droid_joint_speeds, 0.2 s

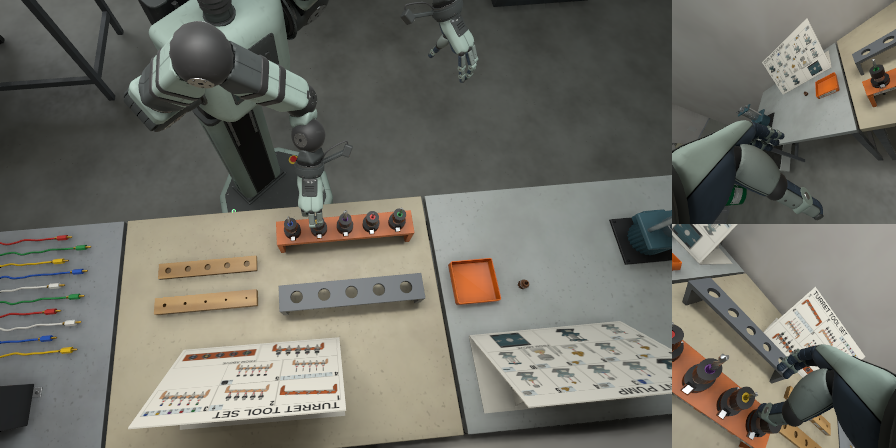R joints 144 -9 45 120 59 -14 66, 435 -102 229, 0 0 -100, 69 -72 0, 46, tips 12 10 105, 20 69 106, 5 69 106, -8 34 55. L joints 156 -14 -59 124 -56 -11 -15, 430 346 354, 0 0 -100, -100 0 0, 81, tips 13 10 103, 18 -89 104, 3 -89 105, -11 -90 102. Torso joints 758. Base. Camera 711 -310 1087, -24 24 -94, 71 71 0

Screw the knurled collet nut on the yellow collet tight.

[0.55, 0.59, 0.04, 0.47, -0.39, 0.48, -1.29, 0.43, 0.000, 0.000, 0.000, 0.000, 0.000, 0.000, 0.000, 0.000, 0.000, 0.000, 0.000, 0.000, 0.00, 0.00, 0.00, 0.00, 0.00, 0.00, 0.00, 0.00, 0.000, 0.000, 0.000, 0.000, 0.000, 0.000, 0.000, 0.000, 0.000, 0.000, 0.000, 0.000, 0.000, 0.000, 0.000, 0.00]
